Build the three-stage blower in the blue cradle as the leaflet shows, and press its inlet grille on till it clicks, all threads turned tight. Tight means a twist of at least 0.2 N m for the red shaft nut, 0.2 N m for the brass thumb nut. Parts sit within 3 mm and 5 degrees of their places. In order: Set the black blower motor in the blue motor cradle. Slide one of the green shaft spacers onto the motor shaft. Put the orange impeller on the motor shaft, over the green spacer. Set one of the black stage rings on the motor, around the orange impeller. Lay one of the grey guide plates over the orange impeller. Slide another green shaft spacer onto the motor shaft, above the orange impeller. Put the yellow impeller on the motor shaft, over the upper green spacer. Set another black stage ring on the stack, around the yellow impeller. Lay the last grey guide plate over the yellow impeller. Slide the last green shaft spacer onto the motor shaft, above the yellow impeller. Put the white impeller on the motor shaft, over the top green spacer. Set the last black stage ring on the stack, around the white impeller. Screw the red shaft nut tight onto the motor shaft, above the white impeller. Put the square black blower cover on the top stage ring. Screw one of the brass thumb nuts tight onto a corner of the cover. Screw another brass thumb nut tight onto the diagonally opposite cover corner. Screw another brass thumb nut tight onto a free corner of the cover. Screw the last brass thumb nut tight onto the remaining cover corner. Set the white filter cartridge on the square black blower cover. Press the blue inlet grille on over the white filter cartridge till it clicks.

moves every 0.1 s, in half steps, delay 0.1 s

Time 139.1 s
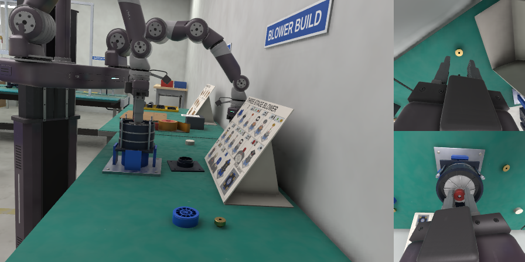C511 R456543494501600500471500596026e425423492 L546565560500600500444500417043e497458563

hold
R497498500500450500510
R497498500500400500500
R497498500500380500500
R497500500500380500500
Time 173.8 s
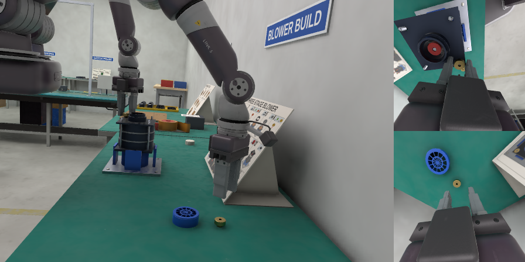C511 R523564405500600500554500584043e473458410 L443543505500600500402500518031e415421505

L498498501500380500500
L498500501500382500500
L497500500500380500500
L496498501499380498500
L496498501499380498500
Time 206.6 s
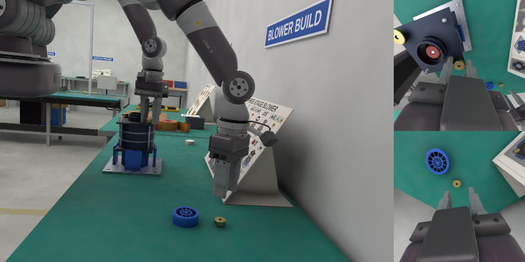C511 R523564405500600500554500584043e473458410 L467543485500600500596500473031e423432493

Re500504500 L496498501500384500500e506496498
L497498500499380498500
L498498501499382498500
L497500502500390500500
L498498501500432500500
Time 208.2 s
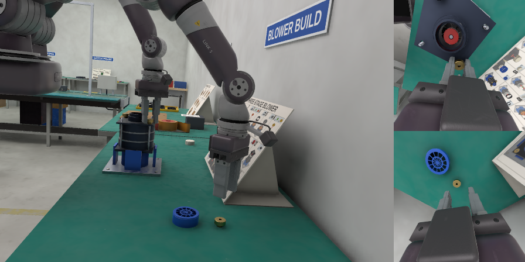C511 R523564405500600500554500584043e473458410 L467543485500600501594500533024e423431493

L497498500500618500500
L497498500500618500500
L496498501500620500500
L496498501500618500500
L496498501500620500500
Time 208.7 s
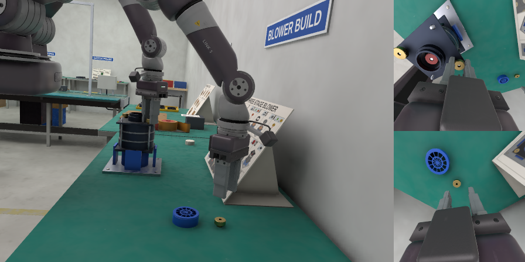C511 R523564405500600500554500584043e473458410 L467543485500600500572500431024e423431493

L496498501502620499500
L496498501502618499500
L496498501501618502500
L496498501501618502500
L496498501502618499500
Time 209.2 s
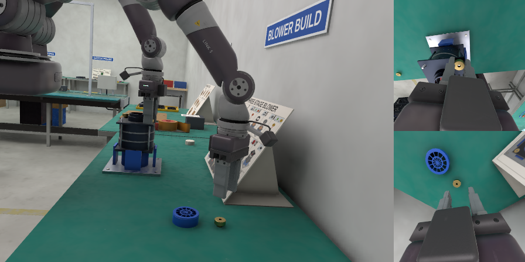C511 R523564405500600500554500584043e473458410 L467544485500600500468500405024e423431493

L496498501502620499500
L496500501502618499500
L496500501502618499500
L496500501502620499500
L496500501502620499500
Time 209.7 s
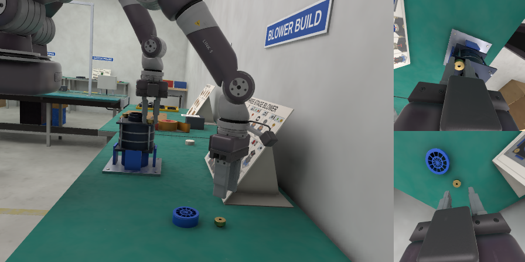C511 R523564405500600500554500584043e473458410 L467544485500600500401500487024e423431493

L496500501502620499500
L496500501500620500500
L496500501500618500500
L496500501502620499500
L496500501502610499500
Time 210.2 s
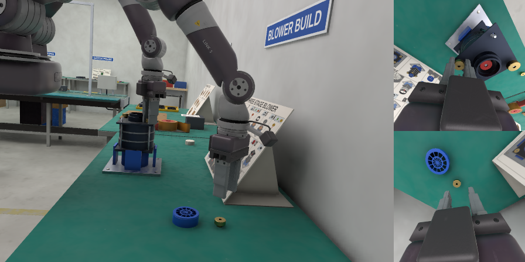C511 R523564405500600500554500584043e473458410 L467544485500600500445500584024e423431493

L497500500501570502500
L497500500501524502500
hold
hold
R495520497 L497498500500452500510
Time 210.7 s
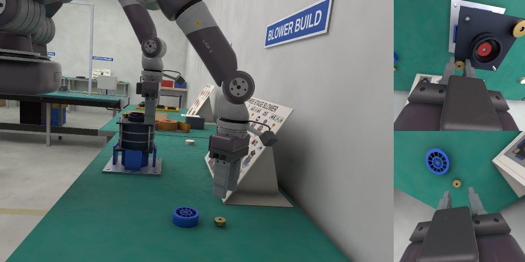C511 R523564405500600500554500584043e473458410 L467544485500600500496500600024e423431493

R493542495 L497498500499404498507
R494554492 L497498500499386498500
R495556494 L497498502500384500500
R495548497 L497500502500388500500
R494538499 L498500501500386500500
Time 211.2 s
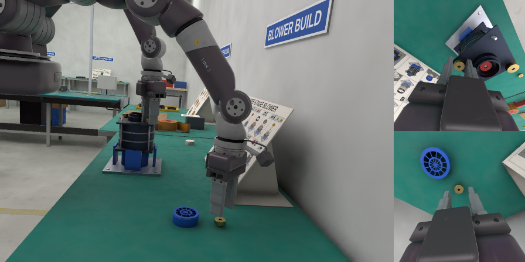C511 R522576403499600500554500584043e474468409 L467544485500600500426500568031e423431493

R497524500 L498498501500384500500
R500510500499500498460 L498498501500386500500
R498502501499500498460 L496498501499388498500
R497498502502500499471 L496498501499386498500
L497498502498386501500
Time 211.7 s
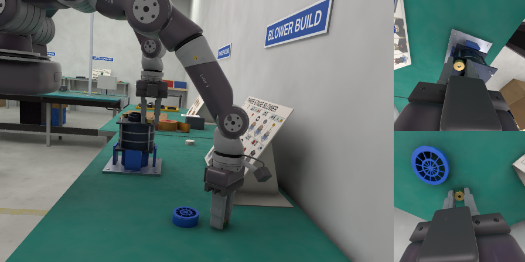C511 R522582403500600500554500584024e475473409 L467544485501600501405501467031e423431493

R497498500500500500500 L498498501498386501500
L498498501500386500500
L497498500499386498500
L497500500499386498500
L497500502500384500500
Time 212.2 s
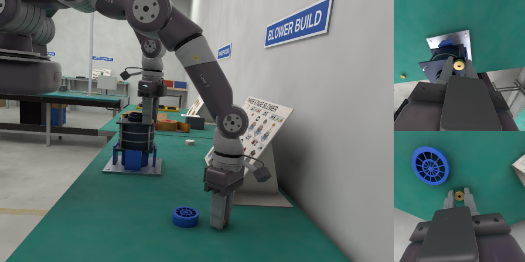C511 R522582403500600500554500584024e475473409 L467544485500600501483501401031e423431493

L497498502498386501500
L497498500497386500500
L497498500499386498500
L497498500500386500500
L498498501500386500500
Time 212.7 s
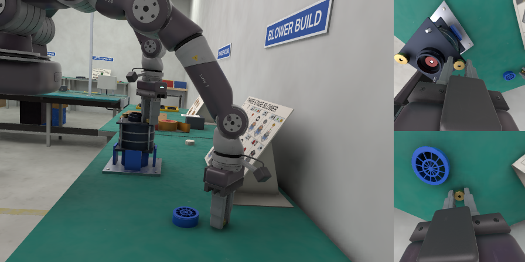C511 R522582403500600500554500584024e475473409 L467544485500600500579500439031e423432493

L497498502499386498500
L497498502499384498500
L497498500500394500500
L497498500500434500500
hold
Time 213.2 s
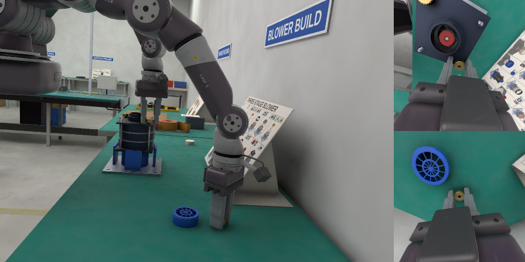C511 R522582403500600500554500584024e475473409 L467544485500600500592500539031e423432493

hold
hold
L498498501500550500469
L498498501500600500500
L497500500500620500500
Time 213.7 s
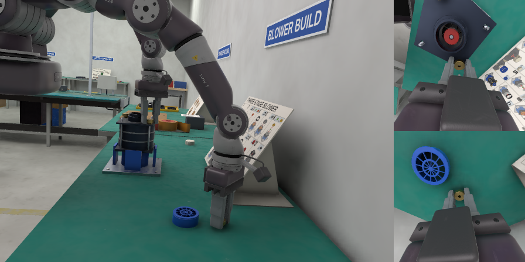C511 R522582403500600500554500584024e475473409 L467544485500600501594500535024e423432493

L497500500500620500500
L497500500500618500500
L496500501500618500500
L497500502500620500500
L498500501500614500500
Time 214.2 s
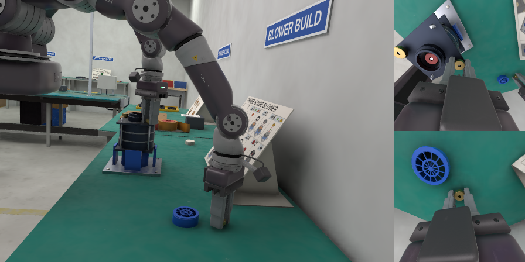C511 R522582403500600500554500584024e475473409 L467544485500600500572500431023e423432493

L498500501502588499500
L498500501502556499500
L498500501500542500500
L498500501500540500500
L498500501500540500500
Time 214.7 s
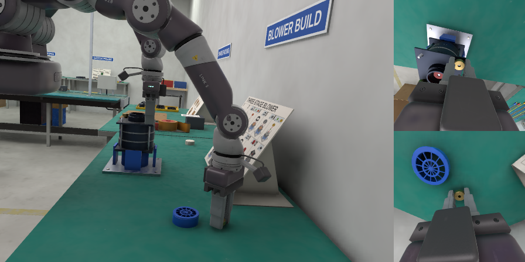C511 R522582403500600500554500584024e475473409 L467544485500600500508500400023e423432493

L497500500500540500500
L497500500500540500500
L497500500500540500500
L497500500500540500500
L497500500500540500500
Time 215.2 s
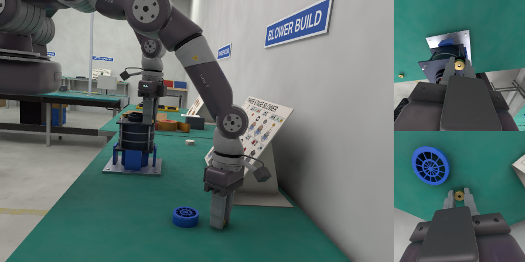C511 R522582403500600500554500584024e475473409 L467544485500600500471500404023e423432493

L497500500500538500500
L497500500500540500500
L497500500500540500500
L497500500500540500500
L497500500502542499500
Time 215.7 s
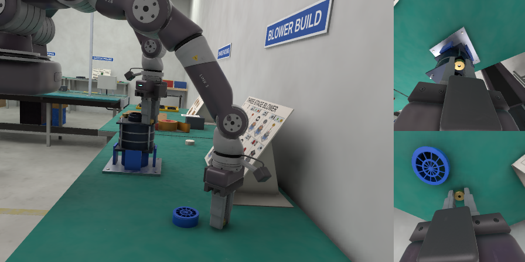C511 R522582403500600500554500584024e475473409 L467544485500600500439500421023e423432493

L497500500502540499500
L497500500500540500500
L497498500500542500500
L498498501500498500500
hold
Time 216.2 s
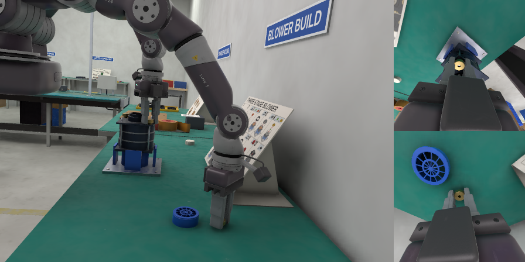C511 R522582403500600500554500584024e475473409 L467544485500600500414500449023e423432493

L498498501
hold
hold
L497498500500544500500
L497498500500586500500
L498498501500594500500
